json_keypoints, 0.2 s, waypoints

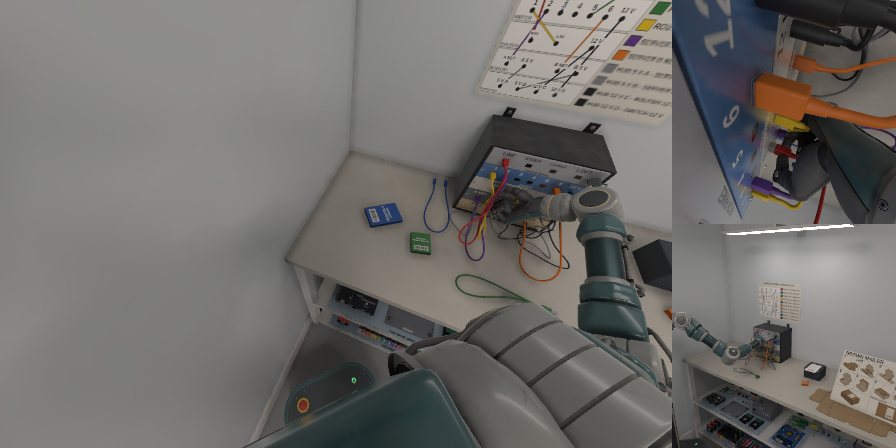R 384 -621 123, 95 32 -8, -6 -8 -100, 0, tips 17 35 107, 19 54 108, 7 45 63, -10 43 55, -22 42 50. Base. Camera 114 -31 633, 54 -21 -82, -37 -93 0
{"arm": {"points": [270.2, -659.1, 132.1, 384.2, -620.4, 132.6, 383.0, -621.9, 112.7], "thumb": [17.1, 34.6, 107.2], "index": [18.8, 54.2, 107.8], "middle": [6.6, 45.0, 62.8], "ring": [-9.9, 43.2, 55.4], "little": [-21.8, 41.7, 50.4]}, "base": [0.0, 0.0, 0.000]}

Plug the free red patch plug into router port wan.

{"arm": {"points": [274.2, -660.5, 130.7, 388.7, -623.5, 131.4, 387.6, -624.9, 111.4], "thumb": [21.2, 61.3, 88.3], "index": [24.3, 32.5, 90.3], "middle": [6.6, 45.0, 62.9], "ring": [-10.2, 42.9, 55.6], "little": [-21.2, 41.1, 51.1]}, "base": [0.0, -0.1, 0.000]}
